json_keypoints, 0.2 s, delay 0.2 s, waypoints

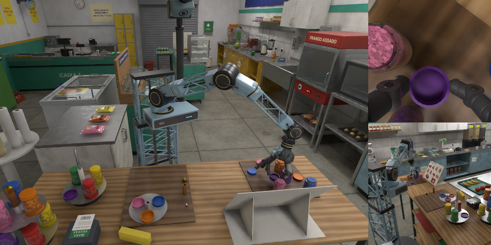R 752 394 68, 5 -29 -96, -99 -15 0, 49, tips 0 -37 176, 30 102 173, 0 35 178, -30 101 174. Base. Camera 1375 -521 899, -79 42 -45, 47 88 0
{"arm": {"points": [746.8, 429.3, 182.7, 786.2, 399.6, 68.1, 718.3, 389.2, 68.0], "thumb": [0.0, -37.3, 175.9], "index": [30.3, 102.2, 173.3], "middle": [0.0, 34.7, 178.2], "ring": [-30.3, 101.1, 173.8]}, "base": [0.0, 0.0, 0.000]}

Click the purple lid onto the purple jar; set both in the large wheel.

{"arm": {"points": [694.0, 372.9, 195.0, 720.8, 372.0, 75.0, 667.1, 374.3, 75.0], "thumb": [0.0, -32.2, 174.8], "index": [30.3, 100.2, 174.3], "middle": [0.0, 26.7, 176.2], "ring": [-30.3, 99.1, 174.8]}, "base": [0.1, 0.0, 0.001]}
